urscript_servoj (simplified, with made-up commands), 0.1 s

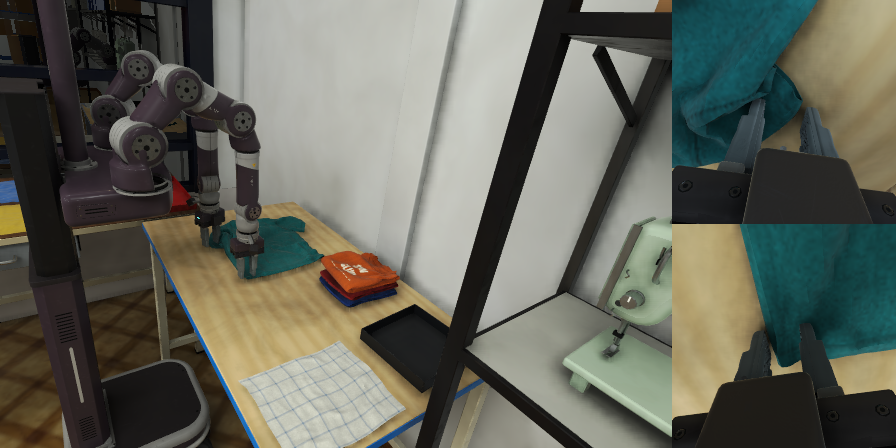R joints -6 38 67 73 -5 2 -79, 345 -162 18, 0 0 -100, 100 0 0, 30. L joints -22 34 73 72 -71 0 21, 311 87 18, 1 0 -100, -95 -31 -1, 36. Torso joints 838. Base. Camera -96 -1179 711, 55 72 -41, 82 -56 11
right: servoj([-0.0992, 0.6618, 1.1752, 1.2685, -0.0863, 0.0382, -1.3809])
right: rq_move(174)
left: servoj([-0.3828, 0.5957, 1.2720, 1.2649, -1.2353, -0.0012, 0.3617])
left: rq_move(158)
set_torso([0.838])
set_base([0.000, 0.000, 0.0000])

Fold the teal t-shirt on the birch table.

right: servoj([-0.0987, 0.6692, 1.1746, 1.2638, -0.0863, 0.0363, -1.3815])
left: servoj([-0.3834, 0.6048, 1.2757, 1.2526, -1.2343, -0.0013, 0.3615])
set_base([0.000, 0.000, -0.0002])
